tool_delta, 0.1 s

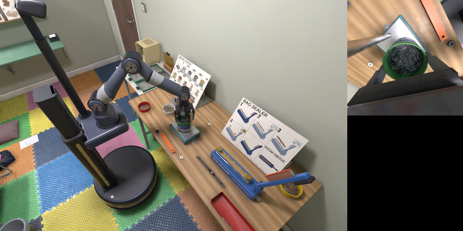R 17 912 837, -1 100 0, -99 -1 -15, 103. Base. Camera 1051, -5 72 69, 100 6 0

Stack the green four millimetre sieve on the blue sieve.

R500500506500500500487 B500500500
